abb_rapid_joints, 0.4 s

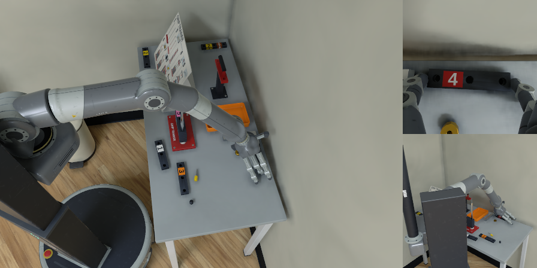R joints 52 82 -3 58 -8 12 100, 532 -658 761, 26 -43 -86, -86 -51 0, 147, tips 0 -87 175, 30 125 157, 0 83 177, -30 124 157. Torso joints 874. Base. Camera -211 -670 1981, 51 20 -84, 40 -92 3
MoveAbsJ [51.9,81.7,-2.8,58.4,-8.4,11.5,99.9], vmax, fine, tool0;
g_MoveTo 146.8;
Set_thumb [0.0,-86.8,175.2];
Set_index [30.3,124.7,156.9];
Set_middle [0.0,83.3,177.3];
Set_ring [-30.3,124.3,157.0];
Set_torso [873.5];
Set_base [0.0,0.0,0.0];

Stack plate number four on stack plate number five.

MoveAbsJ [51.7,82.2,-3.2,58.0,-8.4,11.8,100.0], vmax, fine, tool0;
g_MoveTo 128.0;
Set_thumb [0.0,-48.8,181.7];
Set_index [30.3,112.8,166.2];
Set_middle [0.0,24.3,180.3];
Set_ring [-30.3,112.2,166.6];
Set_base [-0.1,0.0,0.0];
